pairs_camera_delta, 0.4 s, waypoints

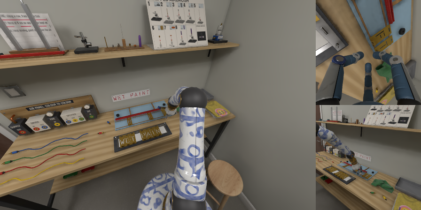R 97 78 931, -3 41 91, 60 -72 34, 27, tips 0 -21 147, 18 11 147, -19 11 147. Base. Camera 1576, 0 -78 -62

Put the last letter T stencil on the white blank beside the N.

position x=+25 y=-19 z=+60 rotation rx=-14.3 ry=-1.3 rz=+2.0 grip=-1 thumb thumb_x=+0 thumb_y=+0 thumb_z=+0 index index_x=+0 index_y=+0 index_z=+0 middle middle_x=+1 middle_y=+0 middle_z=-1 | base forward=+0 left=+0 turn_left=+0.0
